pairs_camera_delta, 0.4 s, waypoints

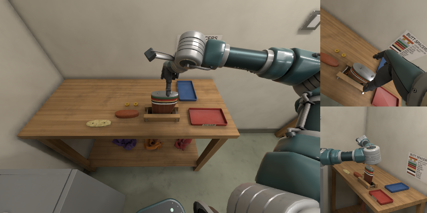R 25 -97 524, -13 65 75, -12 -76 64, 96, tips 15 -12 123, 23 101 126, 6 106 125, -10 40 69, -22 38 65. Base. Head -18 48. Camera 1365, 1 -66 -75

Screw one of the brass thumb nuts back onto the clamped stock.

position x=-15 y=-4 z=+3 rotation rx=-0.1 ry=+0.2 rz=+0.4 grip=-14 thumb thumb_x=+0 thumb_y=+14 thumb_z=+1 index index_x=+0 index_y=-7 index_z=+0 middle middle_x=+0 middle_y=-9 middle_z=+0 ring ring_x=+0 ring_y=+0 ring_z=-3 little little_x=+1 little_y=+1 little_z=-5 | base forward=+0 left=+0 turn_left=+0.0 | head pan=+0.1 tilt=+0.0
